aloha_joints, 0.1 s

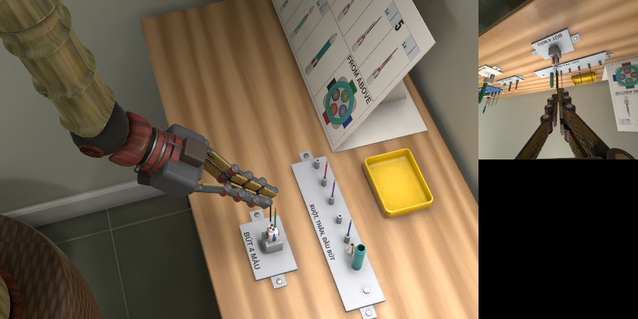R joints -53 -2 58 115 64 -51 -9, 444 227 167, 81 -7 -58, 9 100 0, 1. Torso joints 266. Base. Camera 453 -320 1127, -4 54 -84, 100 2 -3
[-0.921, -0.027, 1.007, 2.008, 1.112, -0.885, -0.164, 0.01, 0.266, 0.000, 0.000, 0.000]

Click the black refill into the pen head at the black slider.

[-0.920, -0.022, 1.014, 2.003, 1.104, -0.887, -0.154, 0.00, 0.266, 0.000, 0.000, 0.000]
